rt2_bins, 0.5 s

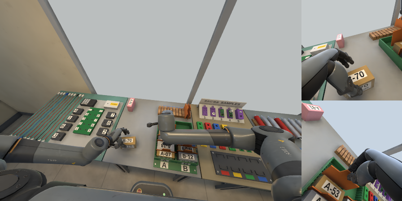R 486 -67 167, 4 -21 -98, 100 -2 4, 0, tips 16 41 123, 24 54 125, 6 54 124, -14 42 56. L 378 190 102, 5 -39 -92, -99 -13 0, 69, tips 16 -4 124, 27 -89 125, 6 -89 125, -13 -40 67. Base. Camera 129 7 744, 68 6 -73, 9 -100 0

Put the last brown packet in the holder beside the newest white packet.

0 124 129 119 130 125 122 255 129 128 128 128 127 127 128 128 128 128 128 128 128 126 104 126 128 128 73 128 128 128 128 128 128 128 128 128 128 128 128 128 128 128
